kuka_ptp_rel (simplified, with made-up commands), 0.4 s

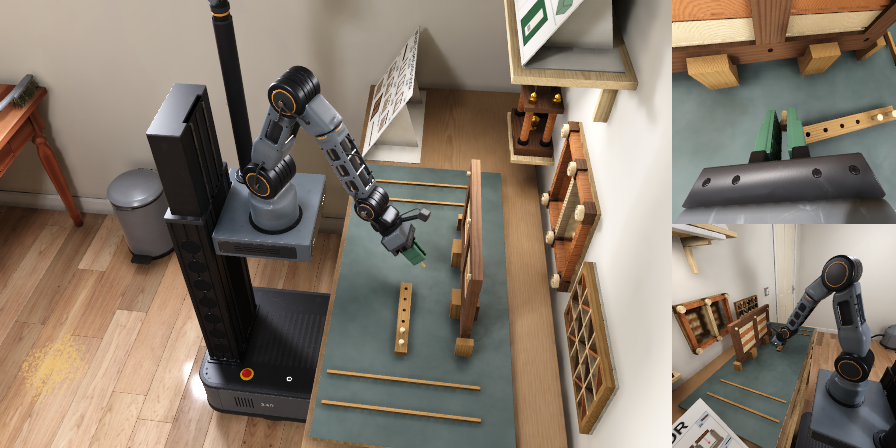R joints 22 14 134 -2 -14 -21, 480 -169 104, 67 -26 -69, -9 -96 27, 11. Torso joints 502. Base. Camera 459 -1241 1322, -12 69 -72, 99 14 -3

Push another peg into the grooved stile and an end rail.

PTP_REL {A1 -6.88, A2 5.12, A3 6.74, A4 -0.30, A5 -26.18, A6 40.33}
GRIP(6.1)
